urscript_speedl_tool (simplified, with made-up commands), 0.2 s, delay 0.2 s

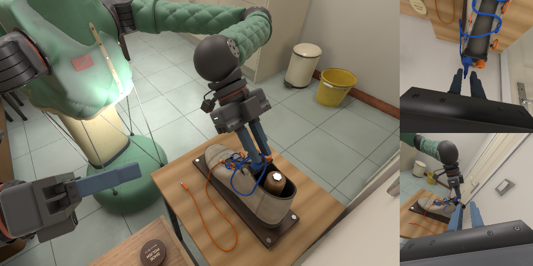R -105 251 164, 88 14 45, 39 -75 -53, 18. L 110 360 274, 42 71 -57, 81 0 59, 18. Camera 582, -3 73 68, 100 4 0

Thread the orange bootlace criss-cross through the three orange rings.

right: speedl(in_tool([-0.003, -0.049, 0.035, 0.46, -0.08, -0.27]), a=5)
right: rq_move(212)
left: speedl(in_tool([0.005, 0.000, -0.043, 0.09, 0.10, -0.16]), a=5)
left: rq_move(212)
